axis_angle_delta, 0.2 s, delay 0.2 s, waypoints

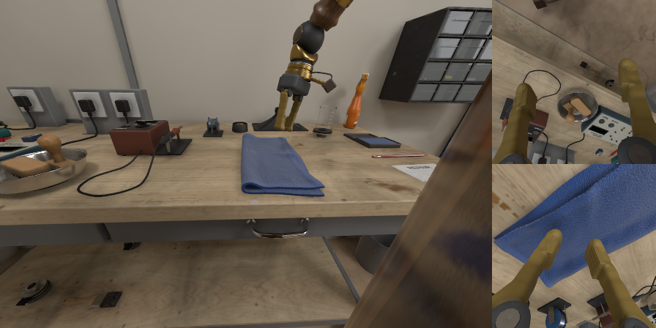R 382 -484 82, 4 25 -97, 2 97 25, 31. L 429 41 237, 0 1 -100, 0 100 1, 100. Camera 150 -68 192, 60 -66 -45, -74 -67 1

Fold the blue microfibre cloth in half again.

right position: -4.3 7.5 -0.1; rotation: -0.27 -0.02 0.96 19.8; gripper: 3.2
left position: 0.0 0.0 0.1; rotation: -0.68 -0.73 0.00 0.2
